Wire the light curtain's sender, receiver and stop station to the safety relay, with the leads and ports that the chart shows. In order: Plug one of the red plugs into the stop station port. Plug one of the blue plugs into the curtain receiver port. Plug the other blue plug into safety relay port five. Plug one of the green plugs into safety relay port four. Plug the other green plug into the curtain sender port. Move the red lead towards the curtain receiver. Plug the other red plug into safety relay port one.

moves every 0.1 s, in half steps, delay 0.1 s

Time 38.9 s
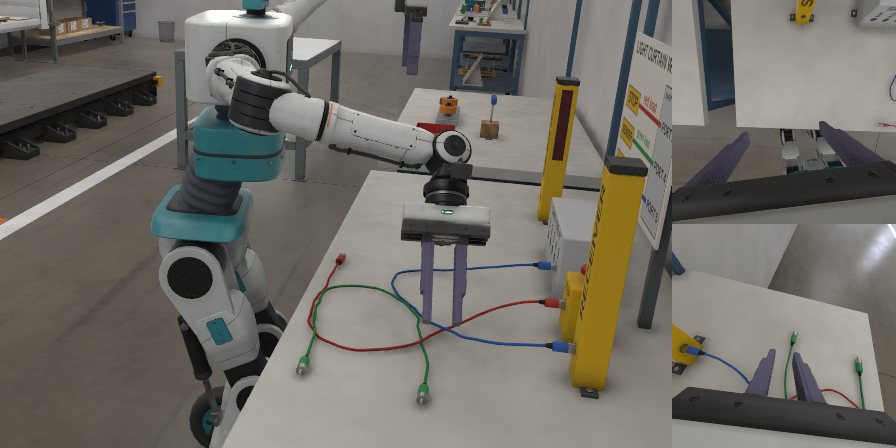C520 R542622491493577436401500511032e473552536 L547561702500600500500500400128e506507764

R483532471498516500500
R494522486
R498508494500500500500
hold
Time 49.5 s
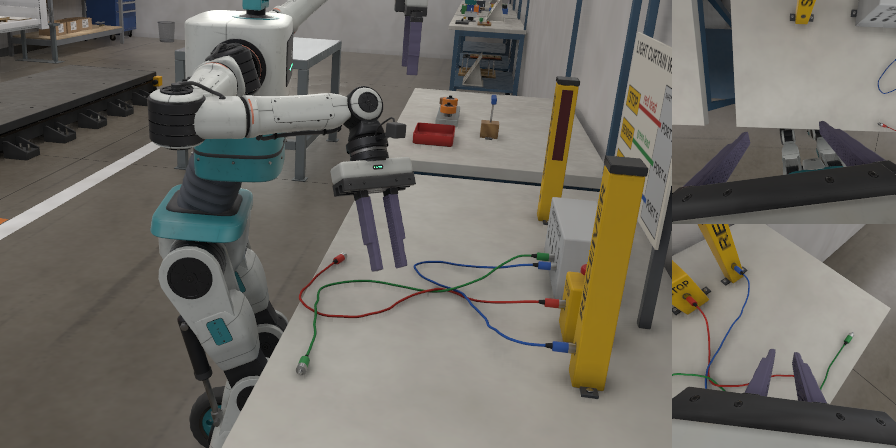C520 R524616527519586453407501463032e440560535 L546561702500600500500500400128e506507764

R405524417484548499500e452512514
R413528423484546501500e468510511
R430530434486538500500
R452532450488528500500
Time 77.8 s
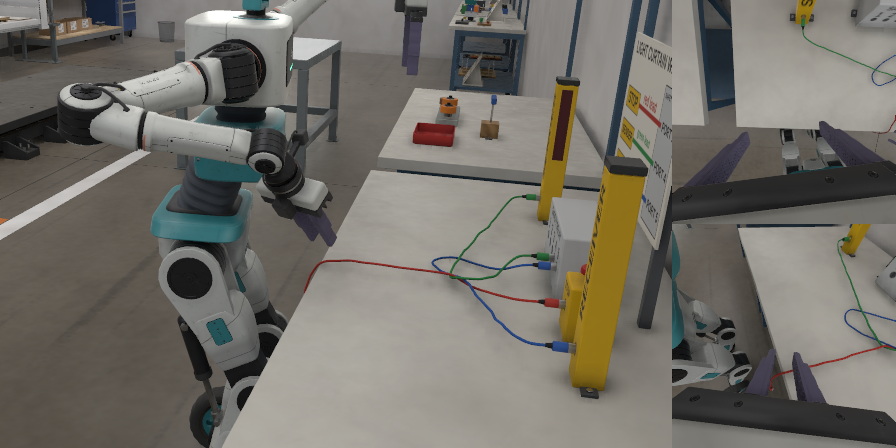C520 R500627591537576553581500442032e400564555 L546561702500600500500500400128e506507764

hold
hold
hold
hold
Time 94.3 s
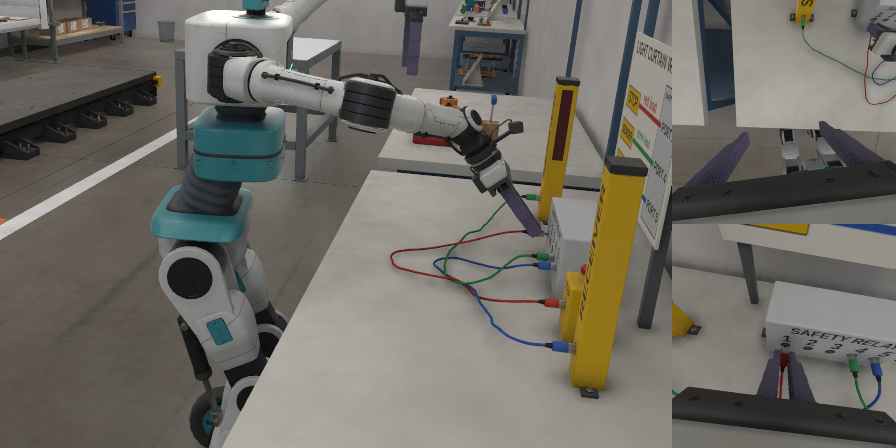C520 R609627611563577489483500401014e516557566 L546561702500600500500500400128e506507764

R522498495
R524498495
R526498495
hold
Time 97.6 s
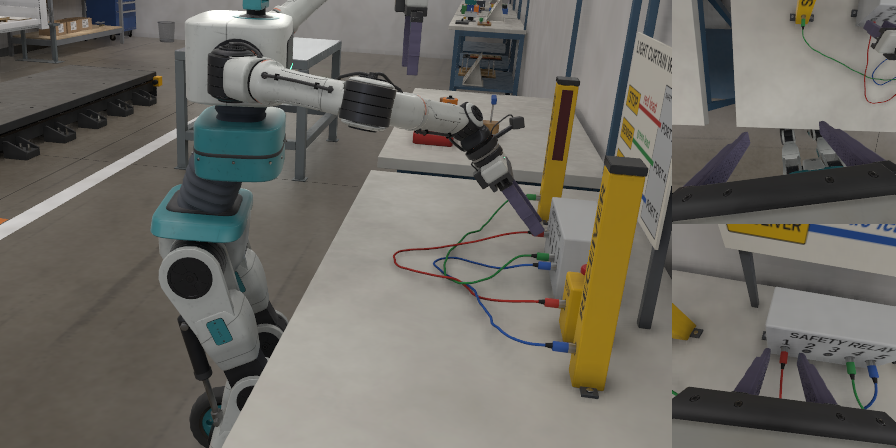C520 R608623611563577489483500401050e515556565 L547561702500600500500500400128e506507764

R438426512
R428420514
R428426512e477460479
R434442510
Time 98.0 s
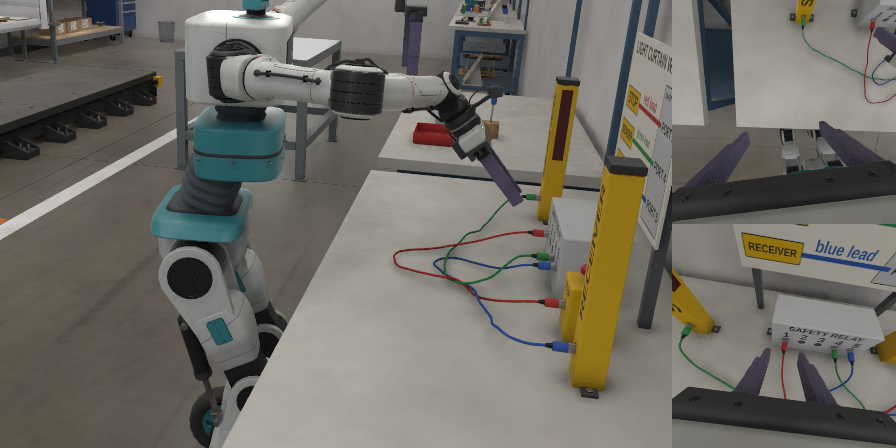C520 R595608614564576490483501401050e510549559 L546561702500600500500500400128e506507764

R450474510
R468504507
R488522502
R500526500
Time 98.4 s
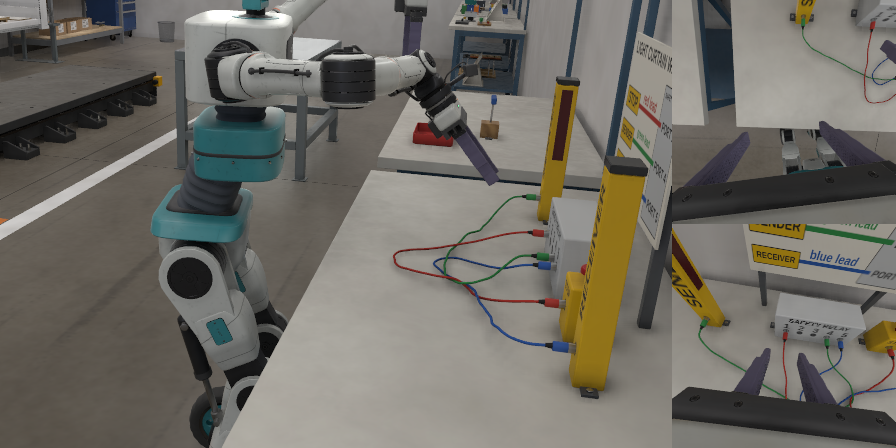C520 R584601616564576489483500401050e507545556 L546561702500600500500500400128e506507764

R504516500
hold
hold
hold
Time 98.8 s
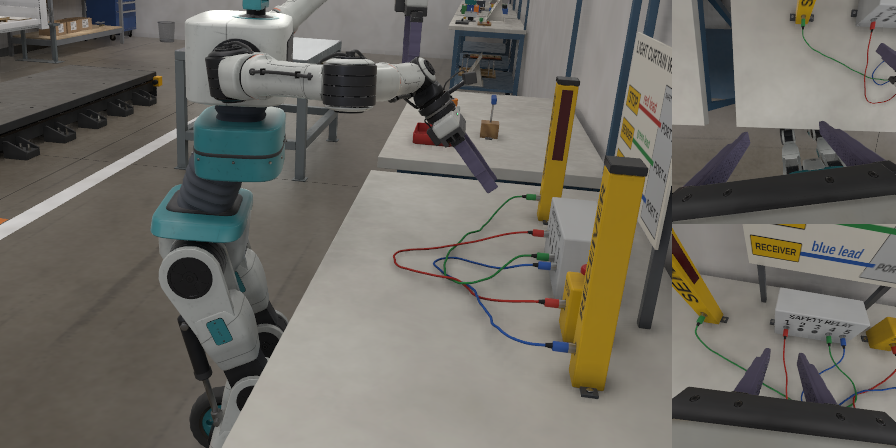C520 R584604616563577489483500401050e507547557 L546561702500600500500500400128e506507764

hold
hold
R500500500
hold
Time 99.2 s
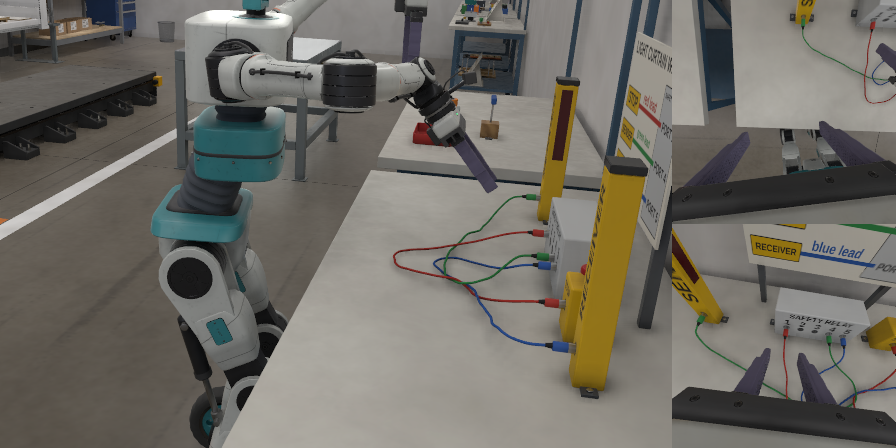C520 R584604616563577489483500401050e507547557 L546561702500600500500500400128e506507764

hold
hold
hold
hold
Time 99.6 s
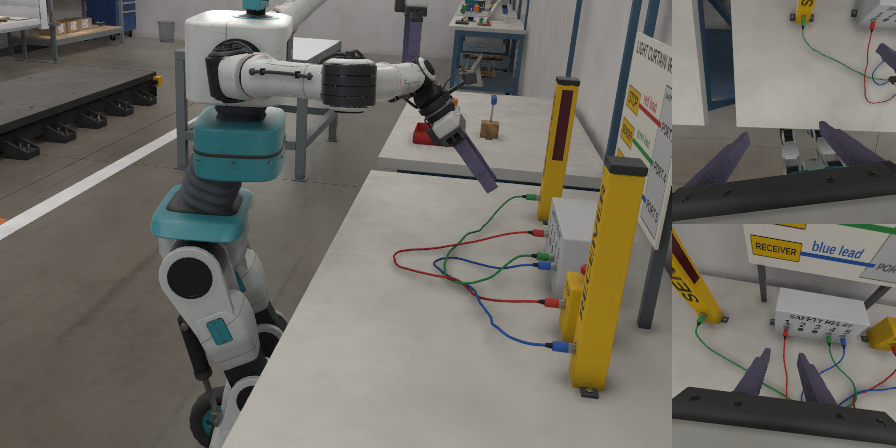C520 R584604616563577489483500401050e507547557 L546561702500600500500500400128e506507764

done
